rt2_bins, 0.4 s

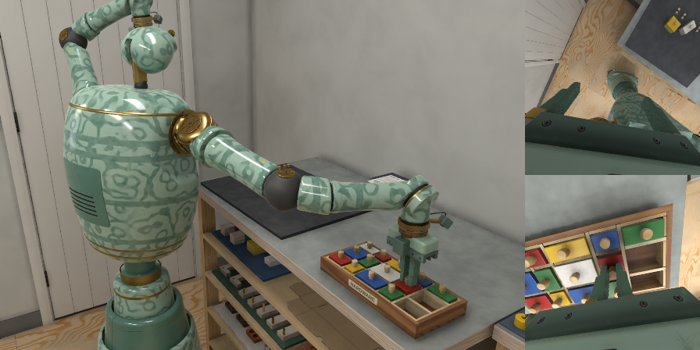R 203 -773 68, 1 -1 -100, -34 -94 1, 14. L 287 239 485, 10 0 -100, 0 -100 0, 110. Base. Camera -751 -1124 680, 72 60 -34, 64 -77 -1

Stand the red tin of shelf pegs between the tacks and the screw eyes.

0 128 128 124 128 128 128 196 128 128 128 128 128 128 0 128 128 128
